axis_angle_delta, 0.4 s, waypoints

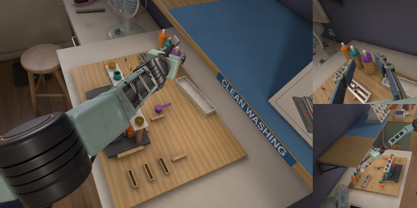R 782 8 140, 81 40 -42, 44 -90 0, 56. Base. Camera 250 -398 671, 48 41 -78, 72 -69 8

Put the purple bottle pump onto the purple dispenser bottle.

position: 3.6 1.7 -2.0; rotation: 0.06 0.07 -1.00 0.3
base: 0.0 0.0 0.0
